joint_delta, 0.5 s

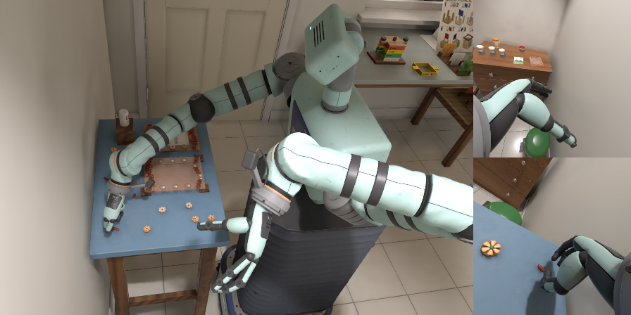R joints 72 16 -58 47 90 -54 -14, 621 29 23, 5 -3 -100, 45 89 -1, 11, tips 14 23 91, 14 56 91, 6 37 62. L joints 41 139 -8 127 -116 88 -40, 425 413 478, 83 -2 -55, 16 -95 28, 81, tips 13 10 103, 18 -89 104, 3 -89 105. Torso joints 215. Base. Camera 512 722 1023, -22 -67 -71, -98 17 13

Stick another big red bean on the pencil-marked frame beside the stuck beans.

R503474523438545487451499t500500500i500500500m500500500
